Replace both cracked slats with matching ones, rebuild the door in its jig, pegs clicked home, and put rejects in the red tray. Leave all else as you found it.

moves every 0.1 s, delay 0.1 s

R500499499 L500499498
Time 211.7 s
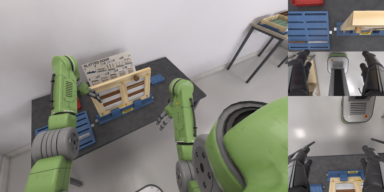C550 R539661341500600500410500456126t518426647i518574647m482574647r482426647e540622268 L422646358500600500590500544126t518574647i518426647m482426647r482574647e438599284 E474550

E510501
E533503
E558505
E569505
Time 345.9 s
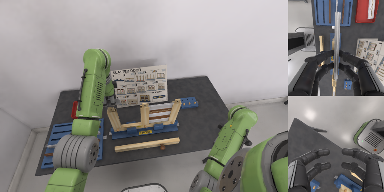C552 R605679314511599496428506431025t518480631i518520631m482520630r482480631e553632256 L462637350499600500485500599004t518511646i518490646m482490646r482511646e454600277 E491552

L550501505
L544501504
L532502502
L521503501
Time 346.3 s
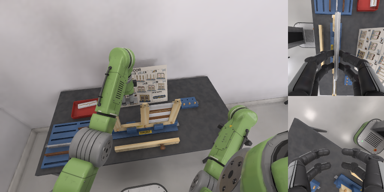C552 R605679314511599496428506431025t518480631i518520631m482520630r482480631e552632256 L482638352499600500485500599004t518511646i518490646m482490646r482511646e462601282 E491552

L509503500
hold
hold
Lm500521490
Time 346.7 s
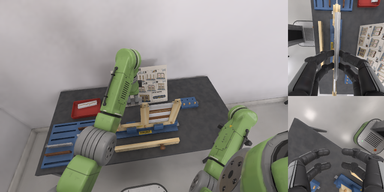C552 R605679314511599496428506431025t518480631i518520631m482520630r482480631e552632256 L486639353499600500485500599004t518511646i518490646m482490646r482511646e465602283 E491552

hold
L499501497501501500500
L499504496
L498508497e499504497
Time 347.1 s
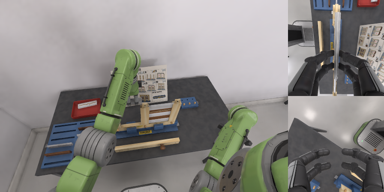C552 R605679314511599496428506431025t518480631i518520631m482520630r482480631e553632256 L486639352499600501486499599004t518511646i518490646m482490646r482510646e465603282 E491552

L498513498500500501500e499503498
L499516499e499505498
L500518499e499508497
L499516499
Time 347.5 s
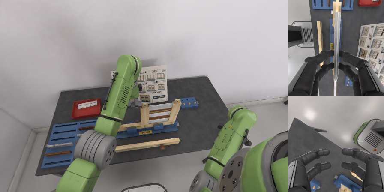C552 R605679314511599496428506431025t518480631i518520631m482520630r482480631e553632256 L486645352498600501486499599004t518511646i518490646m482490646r482510646e465605281 E491552

L499513498
L499507498
hold
hold
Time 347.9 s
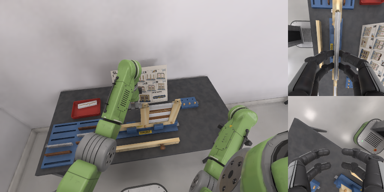C552 R605679314511599496428506431025t518480631i518520631m482520630r482480631e553632256 L486650352498600501486499599004t518510646i518490646m482490646r482510646e464608280 E491552

hold
L499508499
L499519499
L499531499501500499500
L500539499
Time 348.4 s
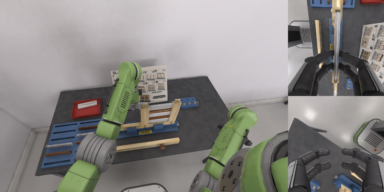C552 R605679314511599496428506431025t518480631i518520631m482520630r482480631e553632256 L486654352498600501486499599004t518510646i518490646m482490646r482510646e464610280 E491552

L499544499500500499500
L499546499
L499546499
L500546498
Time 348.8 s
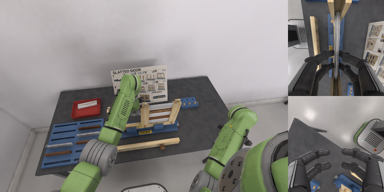C552 R605679314511599496428506431025t518480631i518520631m482520630r482480631e553632256 L486672352499600501486499599004t518510646i518490646m482490646r482510646e464619279 E491552

L500543498
L499541498
L499531499
L499522499
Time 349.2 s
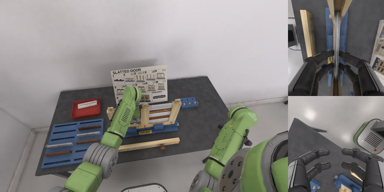C552 R605679314511599496428506431025t518480631i518520631m482520630r482480631e553632256 L486691352499600501486499599004t518510646i518490646m482490646r482510646e464625278 E491552

L499514499
L499510499t500489495i500517492m500516493r500483493
L499505499t500496499i500506498m500506498r500494498
Lt500501500i500499500m500499500r500501500
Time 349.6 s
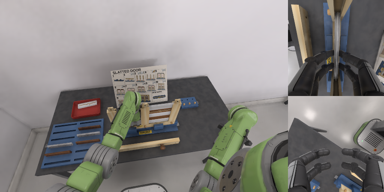C552 R605679314511599496428506431025t518480631i518520631m482520630r482480631e553632256 L486698352499600501486499599004t518511646i518490646m482490646r482511646e464627278 E491552

Lt500501500i500499500m500499500r500501500
Lt500502500i500499500m500499500r500502500
Lt500502500i500498500m500498500r500502500
Lt500505500i500494500m500494500r500505500
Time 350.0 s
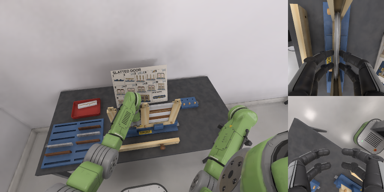C552 R605679314511599496428506431025t518480631i518520631m482520630r482480631e553632256 L486699352499600501486499599009t518513646i518488647m482488647r482513647e464627278 E491552

hold
hold
hold
hold
hold
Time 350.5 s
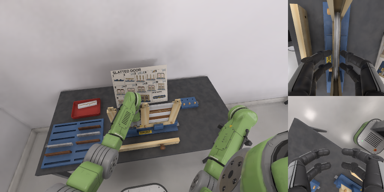C552 R605679314511599496428506431025t518480631i518520631m482520630r482480631e553632256 L486699352499600501486499599019t518518646i518482647m482482647r482518647e464627278 E491552

L499490499
L499479499
L499466498
L499457499
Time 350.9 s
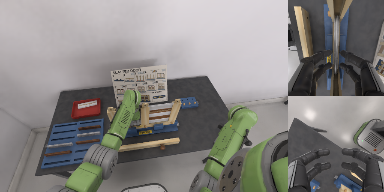C552 R605679314511599496428506431025t518480631i518520631m482520630r482480631e553632256 L486693352500600502486498599019t518518646i518482647m482482647r482518647e463626277 E491552

L500449499
L500445499
L500444499
L499444499
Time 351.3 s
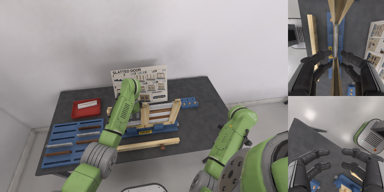C552 R605679314511599496428506431025t518480631i518520631m482520630r482480631e553632256 L486672352500600502486498599019t518518646i518482647m482482647r482518647e463621277 E491552

L499444499
L497444499
L488451498
L476463496
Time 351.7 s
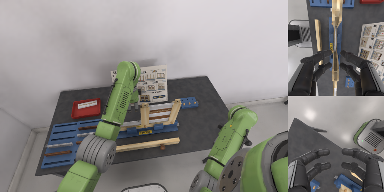C552 R605679314511599496428506431025t518480631i518520631m482520630r482480631e553632256 L485649352500600502486498599019t518518646i518482647m482482647r482518647e464610280 E491552

L461479495
L449492493
L443499492
L443499493499499500500
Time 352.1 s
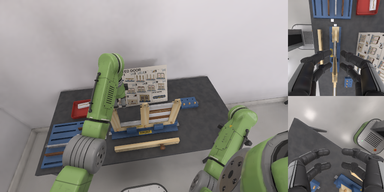C552 R605679314511599496428506431025t518480631i518520631m482520630r482480631e552632256 L468641350500600502486498599019t518518646i518482647m482482647r482518647e458604278 E491552

L444499493
Re500501500 L445501493e481488492
L445507494e481493495
L447514496499500500500e482503499
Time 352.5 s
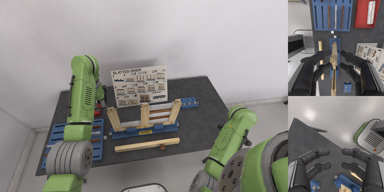C552 R605680314511599496428506431025t518480631i518520631m482520630r482480631e553633256 L445642348501600501485499599019t518518646i518482647m482482647r482518647e449603274 E491552

L454527498e485512502
Re500497500 L463537501500500501500e488518502
L473546503
L480549505
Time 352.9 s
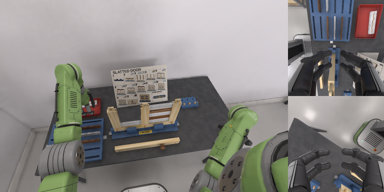C552 R605678314511599496428506431025t518480631i518520631m482520630r482480631e553632256 L427654348501600500485501599019t518518646i518482647m482482647r482518647e443606274 E491552

L484553506
L485553506
L485553506
L486552506
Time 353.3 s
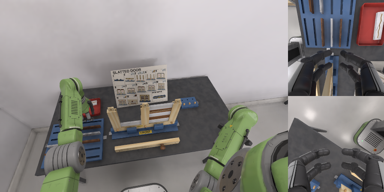C552 R605678314511599496428506431025t518480631i518520631m482520630r482480631e553632256 L419676350501600499485501599019t518518646i518482647m482482647r482518647e439615276 E491552

L485552507
L486553506
L488550505
L492547503
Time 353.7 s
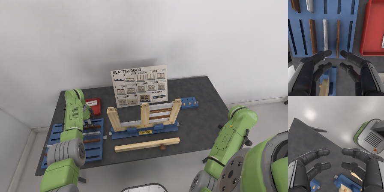C552 R605678314511599496428506431025t518480631i518520631m482520630r482480631e553632256 L413699353501600499485501599019t518518646i518482647m482482647r482518647e436621281 E491552

L496540502
L500533500
L501525500
L502519499
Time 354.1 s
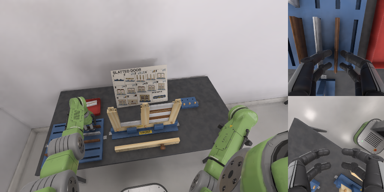C552 R605678314511599496428506431025t518480631i518520631m482520630r482480631e553632255 L411715354501600499485501599019t518518646i518482647m482482647r482518647e433622286 E491552

L501510499
hold
hold
hold
